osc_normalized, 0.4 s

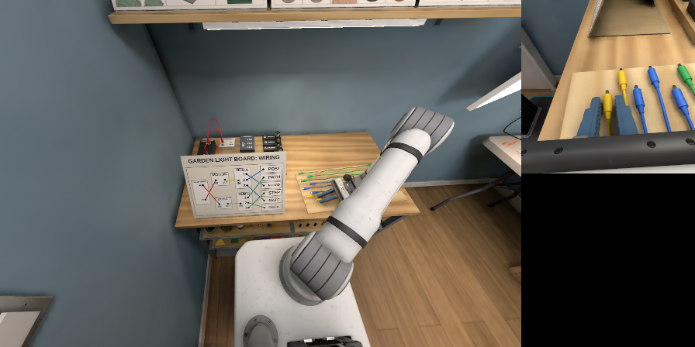R 378 -178 21, -7 84 -53, 100 8 0, 19. Base. Camera -3 145 772, 59 -4 -80, -7 -100 0

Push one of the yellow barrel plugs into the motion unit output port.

[0.000, 0.001, -0.002, 0.000, 0.000, 0.000, 1.00, 0.000, 0.000, 0.000]
